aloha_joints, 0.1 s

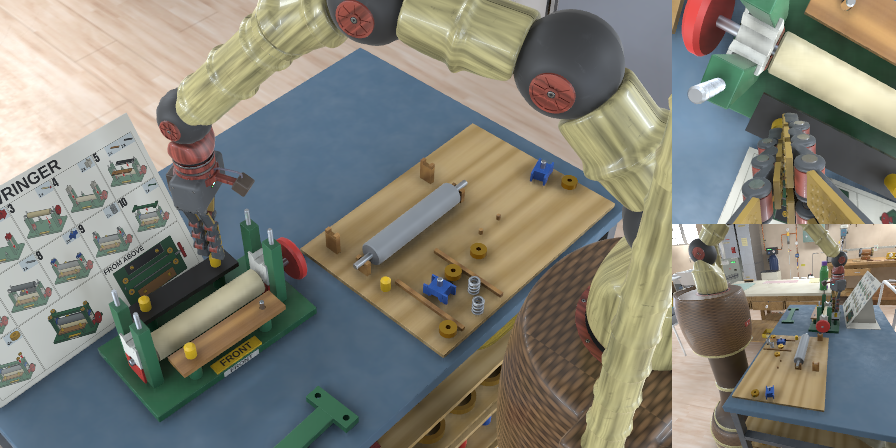R joints -18 43 30 65 0 43 -9, 691 214 976, -1 0 -100, -45 89 0, 0. Torso joints 413. Base. Camera -245 782 2110, 52 -47 -71, -70 -71 -4
[-0.312, 0.752, 0.517, 1.130, -0.002, 0.742, -0.150, 0.00, 0.413, 0.000, 0.000, 0.000]

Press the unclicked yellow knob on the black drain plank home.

[-0.312, 0.758, 0.516, 1.127, -0.002, 0.740, -0.150, 0.00, 0.413, 0.000, 0.000, 0.000]
